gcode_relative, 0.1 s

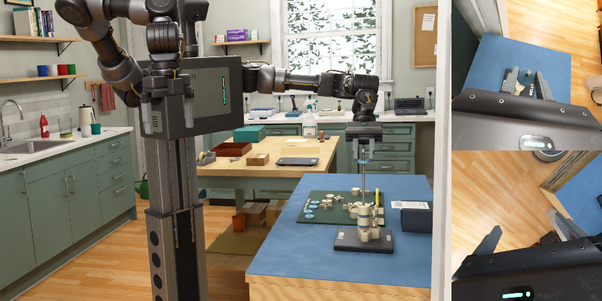R 480 -413 430, 0 0 -100, 0 100 0, 110. L 646 170 271, 37 -61 -71, -86 -52 0, 34. Base. Camera 1450 -1097 577, -74 65 -18, 67 74 -5

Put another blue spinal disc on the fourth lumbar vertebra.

T2 G91 G1 X0.1 Y-0.2 Z-21.7 A0.0 B0.0 C0.0 S0.0
